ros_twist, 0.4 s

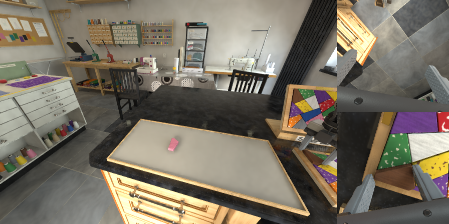R 207 -666 38, 0 0 -100, -100 9 0, 61. L 218 263 433, 0 0 -100, 0 100 0, 110. Base. Head -23 31. Camera 123 -35 415, 79 -34 -51, -39 -92 0

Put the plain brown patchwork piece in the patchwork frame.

right_twist: {linear: {x: -0.001, y: 0.000, z: -0.004}, angular: {x: 0.00, y: 0.00, z: 0.00}}
right_gripper: {position: 0.055}
left_twist: {linear: {x: 0.000, y: 0.000, z: 0.000}, angular: {x: 0.00, y: 0.00, z: 0.00}}
left_gripper: {position: 0.110}
cmd_vel: {linear: {x: 0.000, y: 0.000}, angular: {z: 0.000}}
head: {pan: 0.00, tilt: 0.00}
